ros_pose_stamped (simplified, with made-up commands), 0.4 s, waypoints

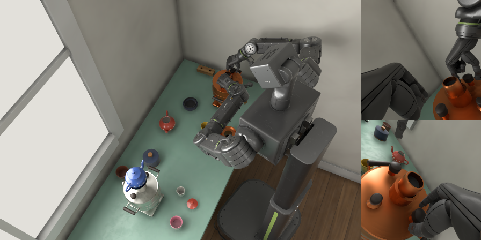R 503 -345 228, 0 0 -100, 77 64 1, 22, tips 13 17 105, 11 68 108, 5 37 62, -8 34 55, -18 33 50. L 461 -220 297, 41 -30 -86, -87 16 -47, 0, tips 17 -37 67, 15 -40 104, 5 -37 62, -8 -34 56, -19 -33 50. Base. Camera -231 704 1748, 41 -35 -84, -74 -66 -9
right_pose: {position: {x: 0.5035, y: -0.3454, z: 0.2285}, orientation: {x: 0.423, y: 0.906, z: 0.003, w: 0.001}}
right_gripper: {position: 0.0223}
right_thumb: {thumb_x: 0.0126, thumb_y: 0.0174, thumb_z: 0.1046}
right_index: {index_x: 0.0110, index_y: 0.0676, index_z: 0.1080}
right_middle: {middle_x: 0.0053, middle_y: 0.0369, middle_z: 0.0623}
right_ring: {ring_x: -0.0082, ring_y: 0.0341, ring_z: 0.0552}
right_little: {little_x: -0.0180, little_y: 0.0326, little_z: 0.0499}
left_pose: {position: {x: 0.4609, y: -0.2203, z: 0.2969}, orientation: {x: -0.596, y: 0.759, z: -0.254, w: 0.070}}
left_gripper: {position: 0.0000}
left_thumb: {thumb_x: 0.0173, thumb_y: -0.0368, thumb_z: 0.0675}
left_index: {index_x: 0.0145, index_y: -0.0398, index_z: 0.1045}
left_middle: {middle_x: 0.0052, middle_y: -0.0367, middle_z: 0.0622}
left_ring: {ring_x: -0.0083, ring_y: -0.0340, ring_z: 0.0558}
left_little: {little_x: -0.0189, little_y: -0.0327, little_z: 0.0501}
base: {forward: 0.0000, left: 0.0000, turn_left: 0.000}

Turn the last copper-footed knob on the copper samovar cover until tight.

right_pose: {position: {x: 0.5029, y: -0.3456, z: 0.2287}, orientation: {x: 0.423, y: 0.906, z: 0.003, w: 0.001}}
right_gripper: {position: 0.0224}
right_thumb: {thumb_x: 0.0124, thumb_y: 0.0173, thumb_z: 0.1045}
right_index: {index_x: 0.0107, index_y: 0.0683, index_z: 0.1080}
right_middle: {middle_x: 0.0052, middle_y: 0.0368, middle_z: 0.0617}
right_ring: {ring_x: -0.0082, ring_y: 0.0341, ring_z: 0.0554}
right_little: {little_x: -0.0179, little_y: 0.0327, little_z: 0.0495}
left_pose: {position: {x: 0.4379, y: -0.2452, z: 0.2374}, orientation: {x: -0.595, y: 0.762, z: -0.244, w: 0.075}}
left_thumb: {thumb_x: 0.0173, thumb_y: -0.0367, thumb_z: 0.0673}
left_index: {index_x: 0.0144, index_y: -0.0397, index_z: 0.1048}
left_middle: {middle_x: 0.0052, middle_y: -0.0367, middle_z: 0.0621}
left_ring: {ring_x: -0.0083, ring_y: -0.0341, ring_z: 0.0558}
left_little: {little_x: -0.0189, little_y: -0.0327, little_z: 0.0506}
